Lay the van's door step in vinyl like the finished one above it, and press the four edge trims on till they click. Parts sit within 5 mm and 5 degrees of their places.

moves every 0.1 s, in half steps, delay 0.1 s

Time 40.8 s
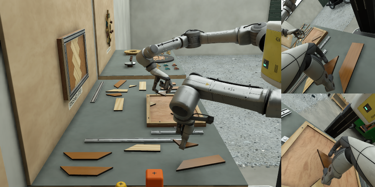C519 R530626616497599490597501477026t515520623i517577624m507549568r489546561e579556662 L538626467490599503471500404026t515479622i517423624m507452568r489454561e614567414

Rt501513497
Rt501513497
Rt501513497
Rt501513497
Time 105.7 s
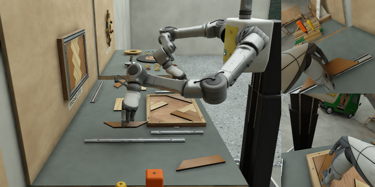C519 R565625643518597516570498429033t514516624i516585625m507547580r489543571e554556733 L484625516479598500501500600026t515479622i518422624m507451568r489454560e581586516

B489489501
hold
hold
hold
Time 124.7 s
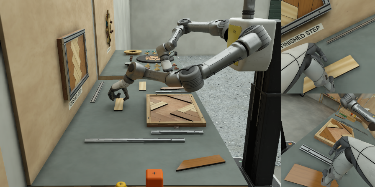C519 R555630691520598500505499400033t514517624i516584625m507547580r489543571e590544778 L467639624500598521600500501033t514483624i516416625m507453580r489456571e561588556

R523542541502484498500
R511544518
R504532504
R502518498
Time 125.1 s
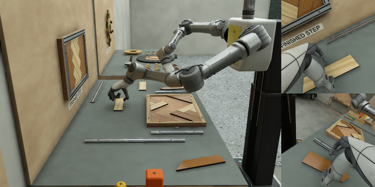C519 R558638696521598502512499401033t514517624i516584625m507547580r489543571e591548779 L467639624500598521600500501033t514483624i516416625m507453580r489456571e561588556

R502504498
hold
hold
hold
hold
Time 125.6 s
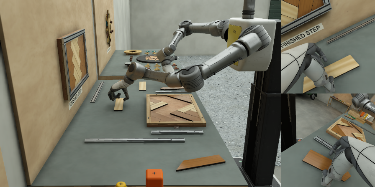C519 R558639696521598502512500401033t514517624i516584625m507547580r489543571e591549779 L467639624500598521600500501033t514483624i516416625m507453580r489456571e562588556

R502498496
R502498494
hold
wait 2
R502508498 L504510498500502500500
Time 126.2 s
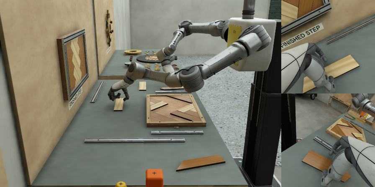C519 R558639696521598502512500401033t514517624i516584625m507547580r489543571e591549779 L467639624500598521600500501033t514483624i516416625m507453580r489456571e562588556

R502520496502498500500 L504522496
R502522496 L504524496500502500500
R500516498 L502518496
R502508500
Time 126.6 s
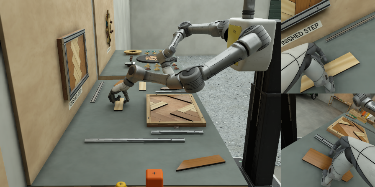C519 R558643696521598503513500401033t514517624i516584625m507547580r489543571e590551778 L467643624500598520600500500033t514483624i516416625m507453580r489456571e562590557

hold
R502498498
hold
Rt500502499i500498498 Lt500499498i500502498
Rt501505498i501495498 Lt501495498i500505498
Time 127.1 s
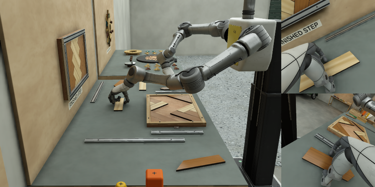C519 R558644696521598503512500401032t514517624i516584625m507547580r489543571e590552777 L467643624500598521600500500033t514483624i516416625m507453580r489456571e562590557

Li500505499
Ri500496500 Li501505500
Rt500502500i500495500 Lt500502501i501505500
Rt499497501i500495500 Li500501500
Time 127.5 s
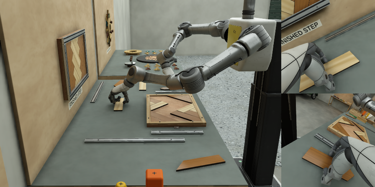C519 R558644696521598503512500401026t515521622i517579624m507547580r489543571e590552778 L467643624500598521600500500026t515480622i517422624m507453580r489456571e562590557

Rt500502500i501497499 Lt500497500i500503499m500500499r500500499
Rt500505500i500497499m500500497r500500498 Li500503499m500500497r500500497
Rt501507499i501497499r500500497 Lt500495499i500505499m500500496
R502498498t501507499i501495499m500500496r500500497 L502498500t500496499i501505499r500500497
